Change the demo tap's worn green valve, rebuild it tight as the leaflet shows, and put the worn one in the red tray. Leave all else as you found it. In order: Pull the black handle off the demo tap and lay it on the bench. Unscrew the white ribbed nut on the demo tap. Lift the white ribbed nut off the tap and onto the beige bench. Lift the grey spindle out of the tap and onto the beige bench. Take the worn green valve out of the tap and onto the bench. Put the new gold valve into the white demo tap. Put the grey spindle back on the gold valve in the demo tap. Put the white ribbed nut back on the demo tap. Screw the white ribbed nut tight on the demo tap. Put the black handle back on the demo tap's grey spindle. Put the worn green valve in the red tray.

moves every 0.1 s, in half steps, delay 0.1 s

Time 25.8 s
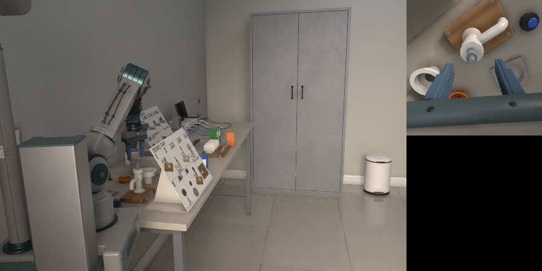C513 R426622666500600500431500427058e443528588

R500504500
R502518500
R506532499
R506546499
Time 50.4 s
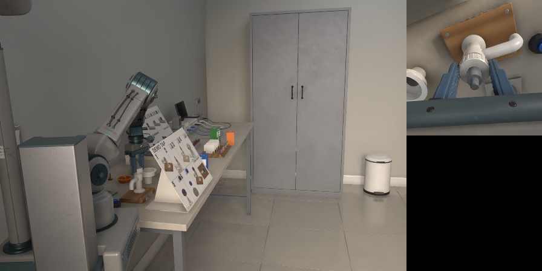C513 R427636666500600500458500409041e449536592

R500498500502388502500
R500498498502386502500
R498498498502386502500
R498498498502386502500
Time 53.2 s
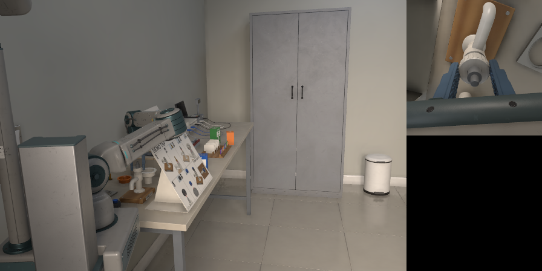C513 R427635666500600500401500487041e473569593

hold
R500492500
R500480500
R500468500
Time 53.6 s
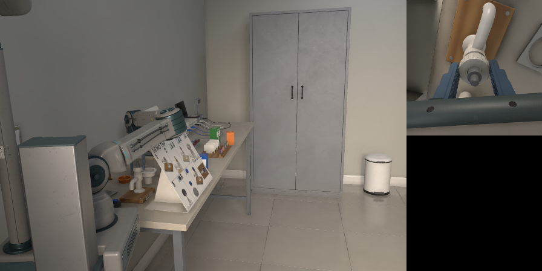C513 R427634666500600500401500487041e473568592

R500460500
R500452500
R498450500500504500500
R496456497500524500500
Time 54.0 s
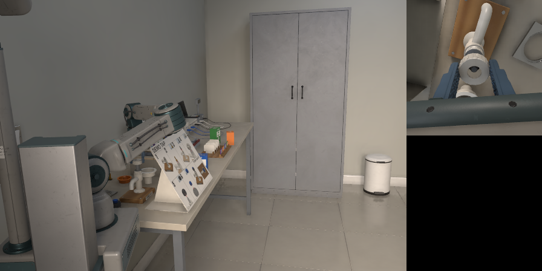C513 R427625666500600500401500487041e472564592

R489466494498548500500
R472486484498574498500e490478499
R454504473500592498500
R441520465500602498500
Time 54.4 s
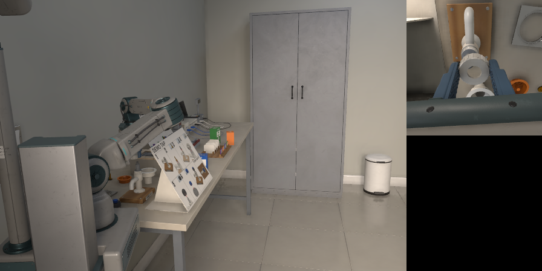C513 R423620664500600500404500528041e470558591

R433526460500608500500
R430530457498612500500e477474505
R430530457498612500500e473474506
R430530457500612500500e467472507
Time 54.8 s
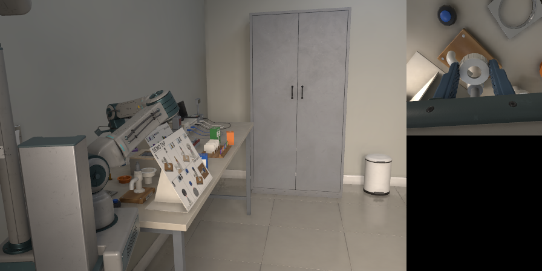C513 R409625655500600500452500588041e466552591

R430532457500612498500e460468508
R432532457500614498500e454468511
R435534462500614500500
R445542465500612500500
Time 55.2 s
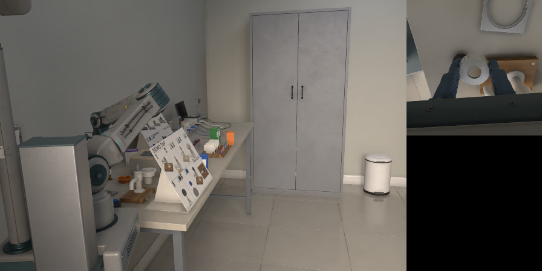C513 R394632647500600500532500595041e458546593

R456550473500612500500
R466560481500612500500e455494517
R480570487500612498500e459504520
R491574495500606498500
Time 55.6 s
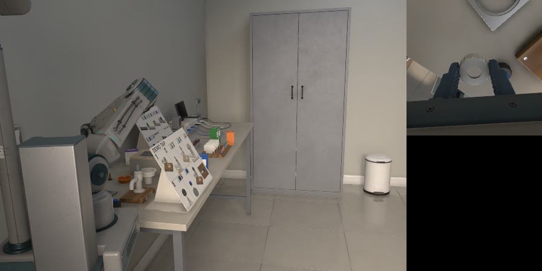C513 R385644642500600500591500542041e447542597

R496574497500598498500
R500562500500584500500
R502550500500566500500
R502534500502542500500
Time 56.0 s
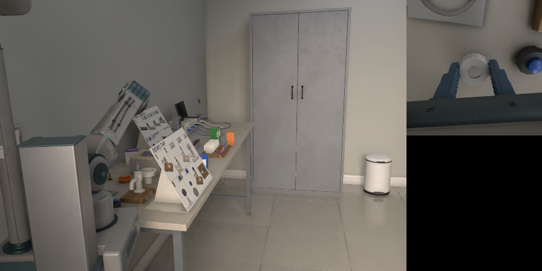C513 R384658641500600499597500477041e439545601

R500524500502522498500
R500520500500510498500
R500518500
R500512500
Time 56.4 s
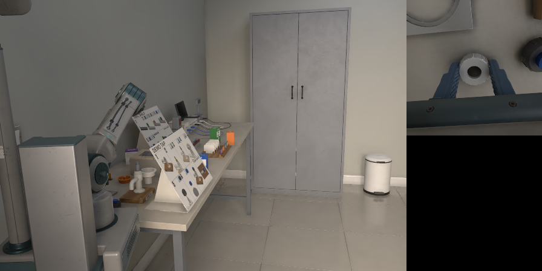C513 R384664641500600500592500462041e436546603

R500504500
hold
hold
R500500500500500500500
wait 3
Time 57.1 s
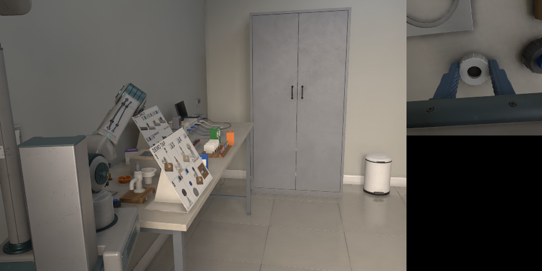C513 R384664641500600500592500461041e436547603

R500500500500500500517
hold
hold
hold
R500492500
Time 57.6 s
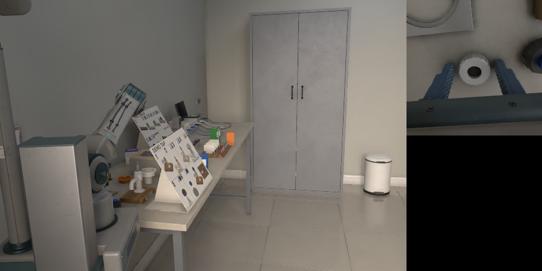C513 R384664641500600500592500461058e436547603

R500476500
R502452500
R508426501
R516414504502498498500
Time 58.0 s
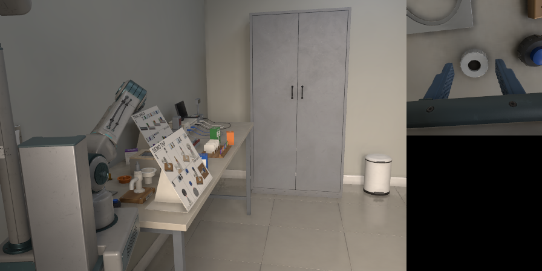C513 R384657641500600500592500462058e437544601

R525424510509498497500
R534442515517500492496
R543454523528500490500
R551460524532500487492
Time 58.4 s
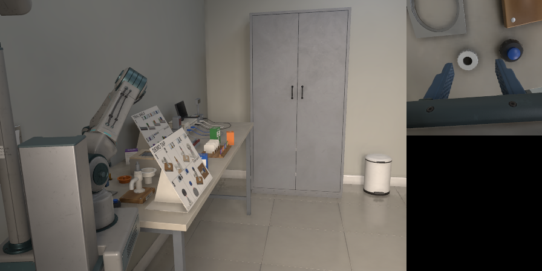C513 R390643644504599510593500462054e439532593

R557464527535500485500e485446453
R562466530537502485496e482452457
R564468530537502485500
R565466528537500485496
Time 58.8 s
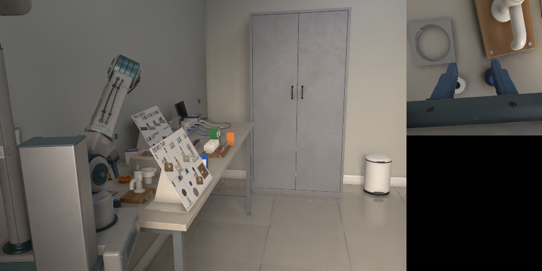C513 R403635650514593534592500461046e436521583

R565466528535500485500
R565464528535500485500
R565464528537500485500e511490481
R559470527535500485496e524500491
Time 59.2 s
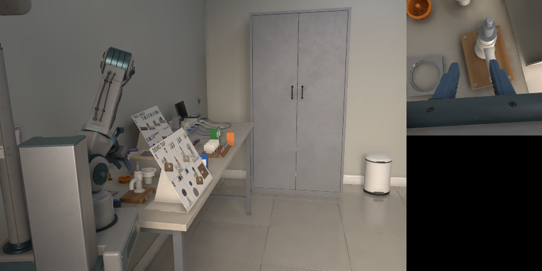C513 R416628655523579556592500462042e432514576

R548480528530500488500
R531490525524500491500
hold
R503500505505500497500
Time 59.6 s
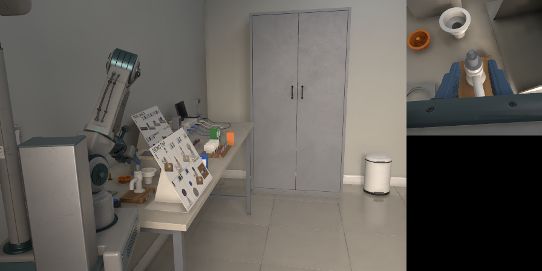C513 R425624660529565570592500462038e437515576

R500500500
R500500500
R501502504
R502512516
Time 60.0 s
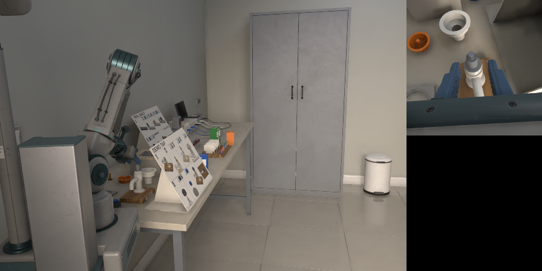C513 R425624660529564571592500462038e437516576

R504524525
R508528529
R508524527
R507520523
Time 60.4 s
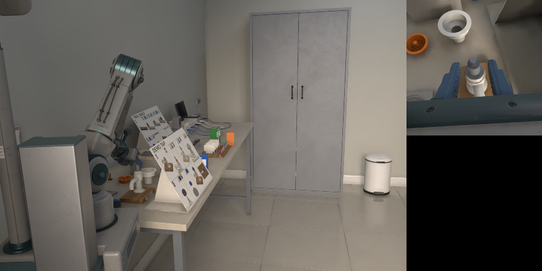C513 R426629665530564571592500462038e439520581

R505516519
R504510511
hold
hold
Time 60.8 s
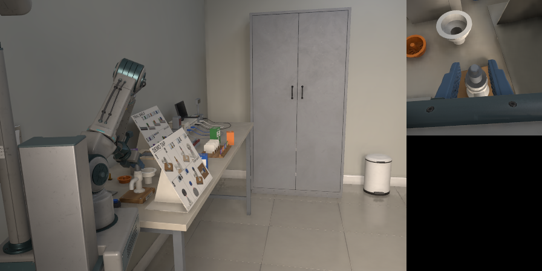C513 R427632669529564571592500462038e440524585

R500500498500500500469
hold
hold
hold
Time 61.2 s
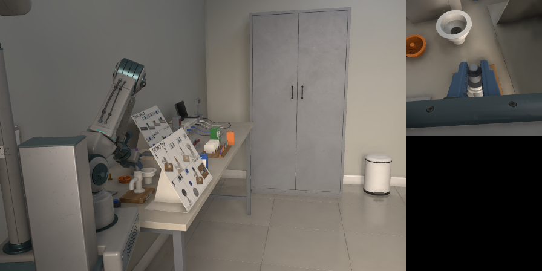C513 R427632668529564571592500462017e440524585

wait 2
R500488500
R500476500
R500462500
R496456501
R480462515500502502500
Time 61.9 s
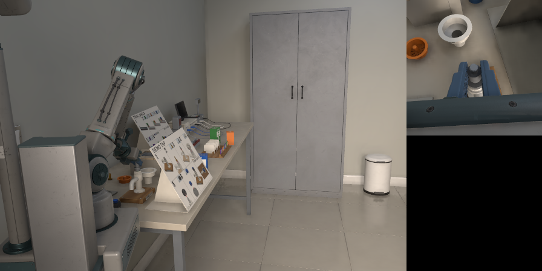C513 R427627668529564571592500462017e439520582

R461480531500506500500
R443514546500508500500
R431542554500510500500
R431558556500510500500
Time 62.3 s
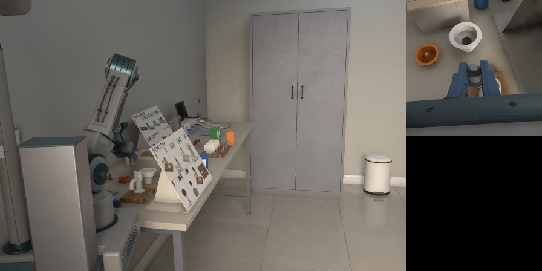C513 R420623674532564570591500459017e433521584

R436564551500510498500
R450578537500510500500
R468592524500510500500
R488594510502508500500
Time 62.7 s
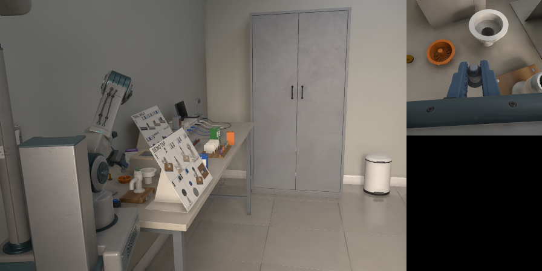C513 R407637685537565567588500452017e424536599

R496582501502508500500
R500560498
R500538500500502500500
R500526500
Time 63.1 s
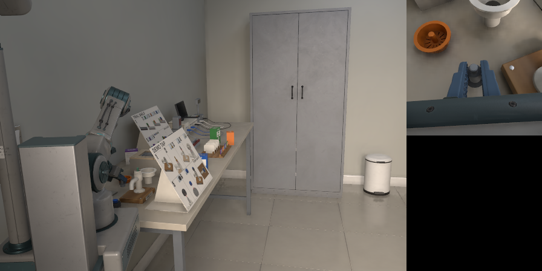C513 R405655686541564565585500447017e420550607

R500518498
R500512498
hold
hold
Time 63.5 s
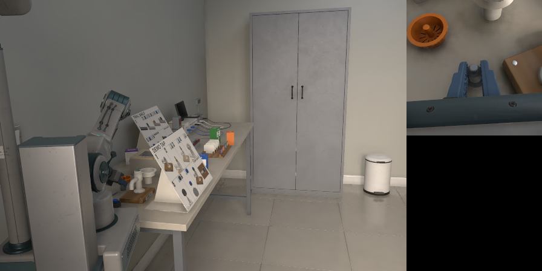C513 R405658686541564565585500447017e420553609

R500500500500500500500
hold
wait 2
R500500500500500500521
hold
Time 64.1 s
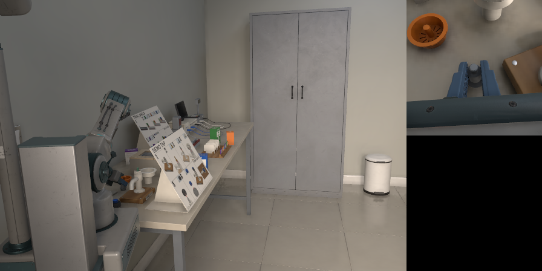C513 R405658686541564565585500447022e420553609

hold
hold
R500492500
R498476498
R497454491
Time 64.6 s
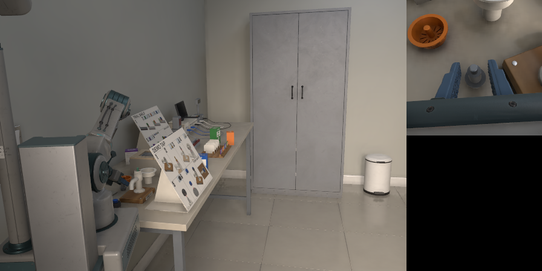C513 R405657686541564565585500447038e420553608

R501428482
R508414471498498500496
R523416455498494502500
R541426439500490500500
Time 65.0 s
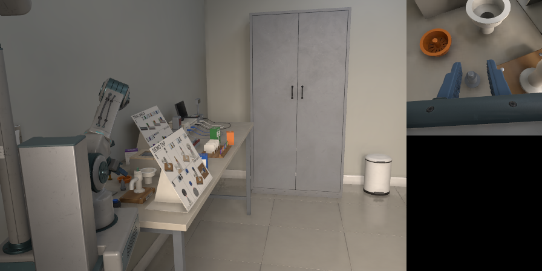C513 R406642682540564565585500448034e421541603

R553438429500488500500
R557448428500486500496
R557456430500486500500
R551464441500488500500
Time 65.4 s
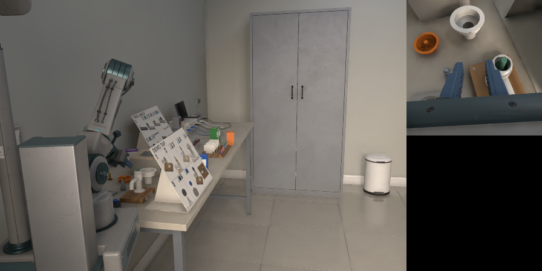C513 R417630667534564569590500456030e429524588

R538478463500492500500
R523492483498494500500
hold
R504500501
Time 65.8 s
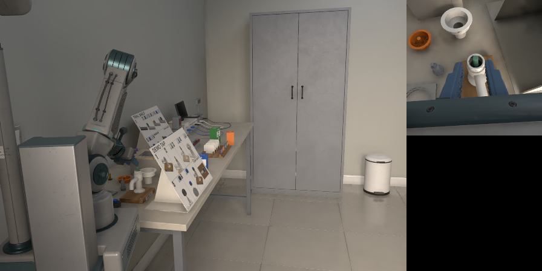C513 R423626660529564571592500462030e434516578

hold
hold
R504510511
R509522522
R512528528
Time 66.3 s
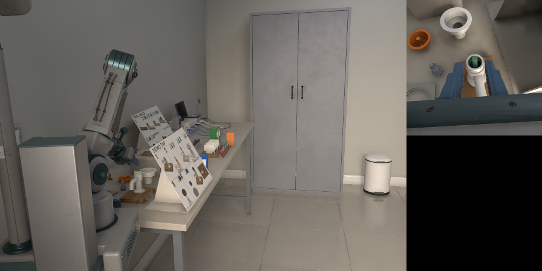C513 R424626660529564571592500462030e434516578

R512526528
R511522524
R507518519
R504510513
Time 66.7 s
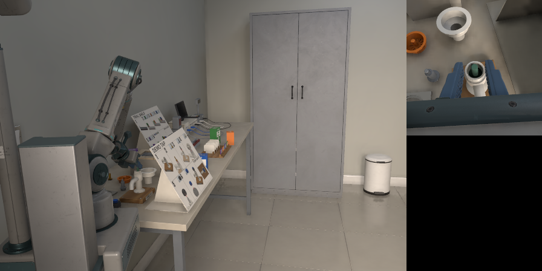C513 R426632666529565570592500462030e437522584

hold
hold
R500500498500500500470
hold
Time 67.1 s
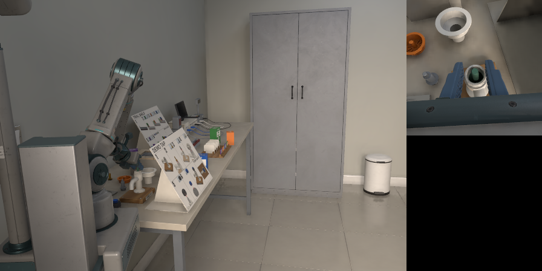C513 R427633668529564571592500462030e437523585

R500500500
hold
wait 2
R500490500
R500480500
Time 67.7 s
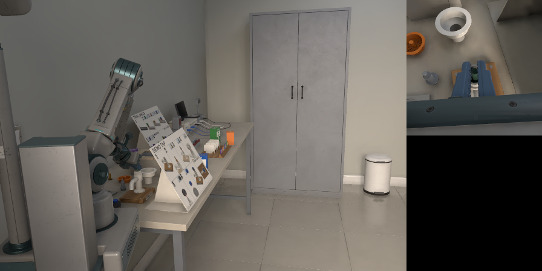C513 R427633668529565571592500462009e437523585

R500466500
R496458501
R480460515500496500500
R457472530500490500500
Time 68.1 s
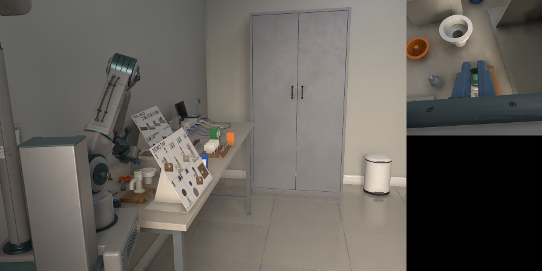C513 R426626668529564571592500462009e435519581

R434500547500486500500e490520527
R419522557502482500500e489540547
R414534560502480500500
R412534560500480500500
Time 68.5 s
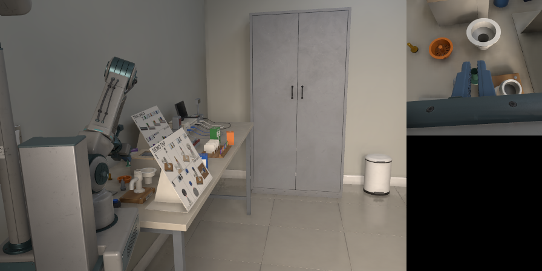C513 R412627678521564574596500472009e432522586

R412536560500480500500
R416542558500480502500
R432562546502478502500
R451580531502478500500
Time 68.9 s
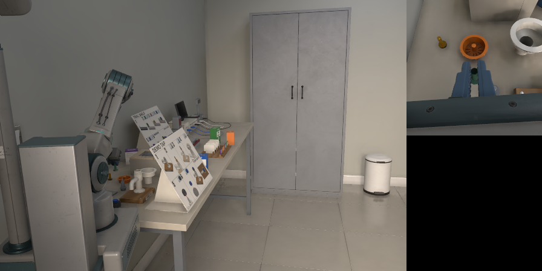C513 R394635691510565576599500486009e426533597

R473588516502480500500
R489580506500484500500
R498560500500490500500
R500538498500494500500
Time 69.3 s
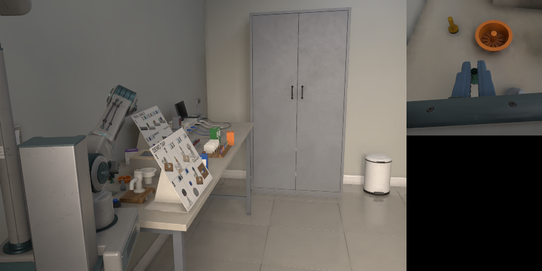C513 R389652694501564577600500499009e427548605

R500526498
R502520498
R502512500
hold
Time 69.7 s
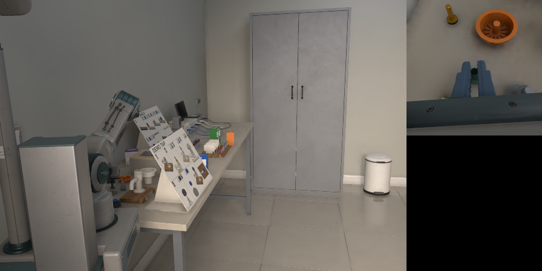C513 R389657694499564577600500501009e429554608

hold
R500500500500500500500
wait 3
R500500500500500500521
hold
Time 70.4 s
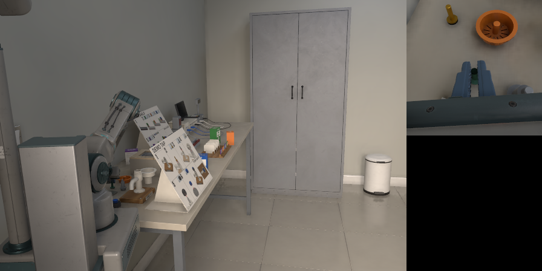C513 R389657694499564577600500501009e429554608

hold
hold
R500494498
R501480492
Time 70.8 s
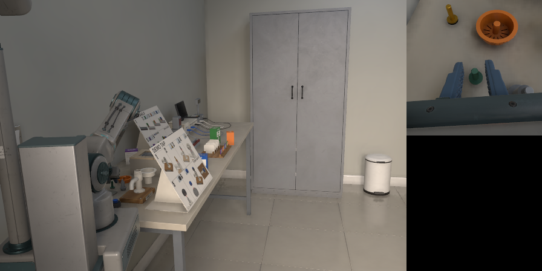C513 R389657694499564577600500501030e429554608

R496466497500502500500
R484458524502506500500
R470464552504510501500
R460476577506512501500
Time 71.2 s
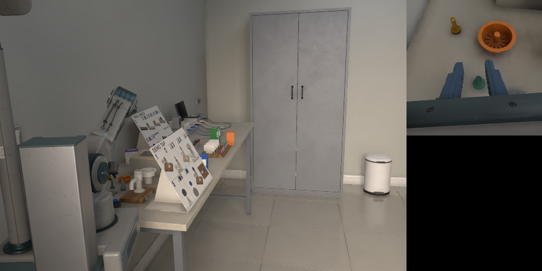C513 R387650697501563578600500498030e427550606

R457488585506514499500
R457490585506514499500
R465494574504512499500
R480500554504508501500
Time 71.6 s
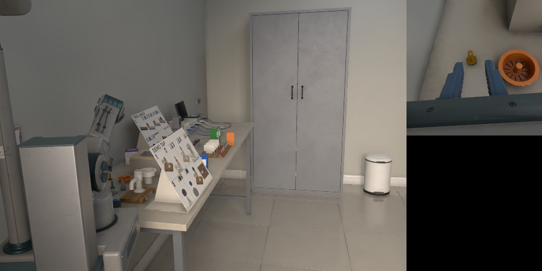C513 R378647714509560579599500489030e413557610

R493506533504504501500
R498504516
hold
hold
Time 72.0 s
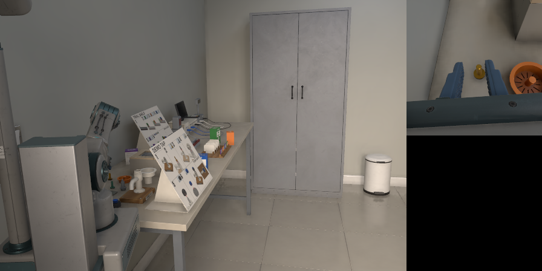C513 R377648721511559580599500486030e408564612

hold
R507512509
R510526516
R509534520
R505530519
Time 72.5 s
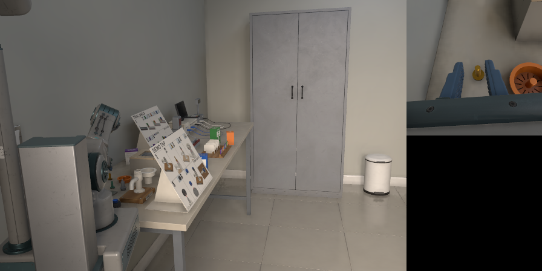C513 R378651722511559580599500486030e408567613

R503526519
R504522515
R503514509
hold
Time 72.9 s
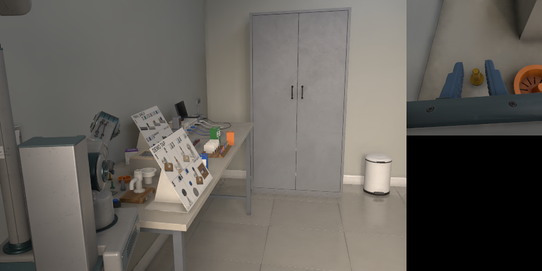C513 R379657726511559580599500486030e407574614

hold
R500500500500500500470
R500500500
hold
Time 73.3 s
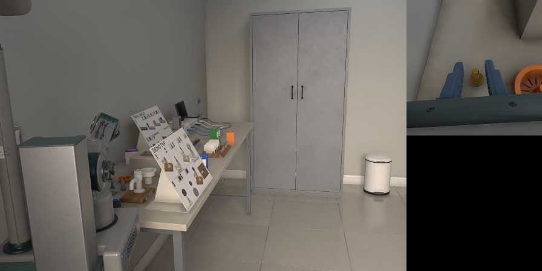C513 R379657726511559580599500486022e406575614

hold
hold
hold
R500480500
